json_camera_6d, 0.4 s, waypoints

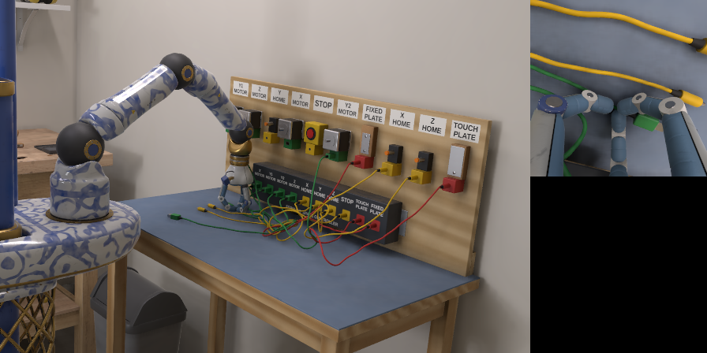R -89 108 2085, -7 97 22, -59 -22 77, 5, tips 0 -16 131, 6 4 133, -8 5 133. Base. Camera 582, 7 -97 -23
{"arm": {"position": [-0.089, 0.108, 2.085], "rotation": [-0.802, 0.079, -0.593, -0.594, -0.218, 0.774], "gripper": 0.005, "thumb": [0.000, -0.016, 0.131], "index": [0.006, 0.004, 0.133], "middle": [-0.008, 0.005, 0.133]}, "base": [0.000, 0.000, 0.000]}

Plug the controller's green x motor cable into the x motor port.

{"arm": {"position": [-0.089, 0.111, 2.086], "rotation": [-0.800, 0.075, -0.595, -0.595, -0.220, 0.773], "gripper": 0.000, "thumb": [0.000, -0.009, 0.128], "index": [-0.005, -0.003, 0.125], "middle": [0.004, -0.002, 0.125]}, "base": [0.000, 0.000, 0.000]}
